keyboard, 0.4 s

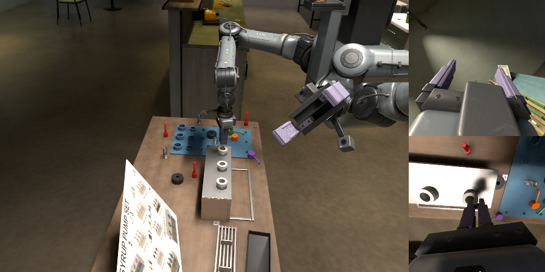R 104 789 1235, 0 100 1, -20 0 98, 12. L 168 257 476, -52 -22 -82, -59 80 16, 94. Base. Camera 1748, 2 53 85, 100 -3 0

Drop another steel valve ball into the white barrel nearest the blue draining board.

R> a1 f8 s14 x3
